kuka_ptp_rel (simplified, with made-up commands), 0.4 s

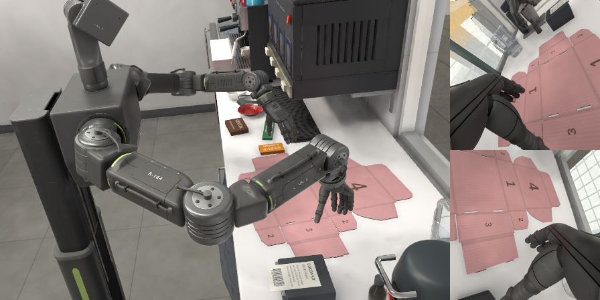R joints 78 46 -75 78 84 -76 -13, 587 -252 1035, -23 -21 -95, 69 65 -31, 81, tips 13 -10 103, 18 89 104, 3 90 105, -11 90 102, -24 88 86. L joints 54 50 -53 98 85 -59 -27, 555 170 1023, 10 -8 -99, -48 87 -12, 81, tips 13 10 103, 18 -89 104, 3 -90 105, -11 -90 102, -24 -88 86. Torso joints 798. Base. Camera 315 -1042 1725, 4 86 -51, 99 -10 -8

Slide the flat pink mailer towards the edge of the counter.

R: PTP_REL {A1 0.05, A2 0.00, A3 0.03, A4 -0.08, A5 0.06, A6 -0.07, A7 -0.08}
L: PTP_REL {A1 0.75, A2 -0.85, A3 -1.17, A4 -0.22, A5 -0.19, A6 0.26, A7 -0.64}
